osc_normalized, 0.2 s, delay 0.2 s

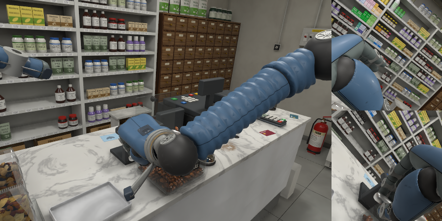R 808 -238 134, 47 -41 -78, 86 3 50, 14, tips 26 54 198, 41 95 200, 11 93 199, -19 69 90. L 714 103 480, 45 -86 -25, -89 -41 -20, 154, tips 26 17 196, 37 -167 199, 7 -168 200, -22 -169 194. Camera 282 133 523, 69 -63 -34, -66 -75 7

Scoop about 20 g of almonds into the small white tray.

[0.006, 0.011, 0.106, 0.227, -0.031, -0.003, 1.00, 0.000, 0.000, 0.000, 0.000, 0.000, 0.000, 0.000, 0.000, 0.000, 0.000, 0.000, 0.000, 0.000, 0.000, 0.000, 0.000, 0.000, 0.000, -1.00, 0.000, 0.000, 0.000, 0.000, 0.000, 0.000, 0.000, 0.000, 0.000, 0.000, 0.000, 0.000]
